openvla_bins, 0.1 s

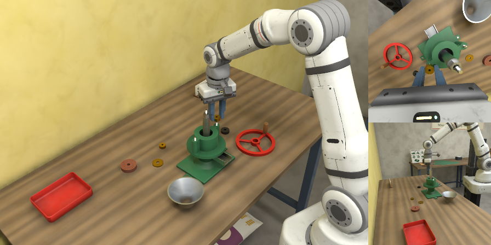R 108 -23 1207, 4 80 60, -93 24 -26, 24. Base. Camera 1709, -3 -80 -60

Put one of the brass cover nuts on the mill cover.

128 130 129 128 128 128 0 128 128 128
